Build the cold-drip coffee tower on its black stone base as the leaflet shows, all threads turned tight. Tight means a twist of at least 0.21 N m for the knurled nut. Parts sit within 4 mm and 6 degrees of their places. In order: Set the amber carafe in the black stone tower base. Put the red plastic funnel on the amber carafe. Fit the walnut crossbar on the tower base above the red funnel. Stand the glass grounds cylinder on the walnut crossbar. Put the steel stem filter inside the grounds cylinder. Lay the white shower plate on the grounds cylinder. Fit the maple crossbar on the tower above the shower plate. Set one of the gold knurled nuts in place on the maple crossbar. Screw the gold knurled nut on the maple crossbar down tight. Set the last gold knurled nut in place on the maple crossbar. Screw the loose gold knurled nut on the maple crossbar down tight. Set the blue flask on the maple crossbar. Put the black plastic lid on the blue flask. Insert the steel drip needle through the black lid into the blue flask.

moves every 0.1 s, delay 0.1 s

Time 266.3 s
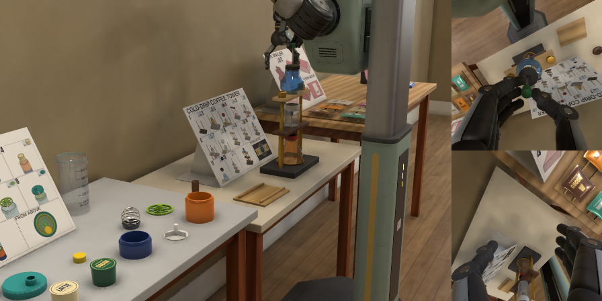C517 R561602897500600500599500515100t500441645i523558647m500558647r477557647e631514898 L563568806507600502414507450013t500516645i523490646m500485647r477489646e512478746

L500494498
L501494498
L501494499
L501494499
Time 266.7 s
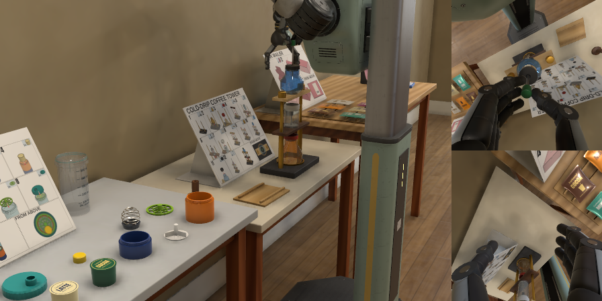C517 R561602897500600500599500515100t500441645i523558647m500558647r477557647e631514898 L563565806508600502414507450013t500516645i523490646m500485647r477489646e512477745

L501493498e503495497
L500493498e503495496
L500494498
L501494498
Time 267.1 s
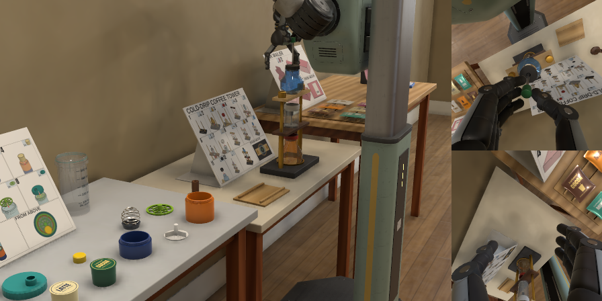C517 R561602897500600500599500515100t500441645i523558647m500558647r477557647e631514898 L563563806508600502414507450013t500516645i523490646m500485647r477489646e513475744

L501494499
L500494499
L500494498
L501494498
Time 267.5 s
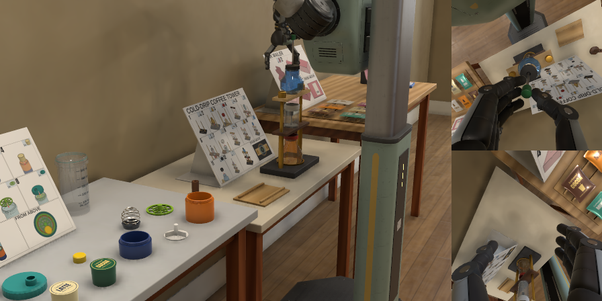C517 R561602897500600500599500515100t500441645i523558647m500558647r477557647e631513898 L563560806508600502414507450013t500516645i523490646m500485647r477489646e514474743

L501493498
L501493498
L500494498
L500494499
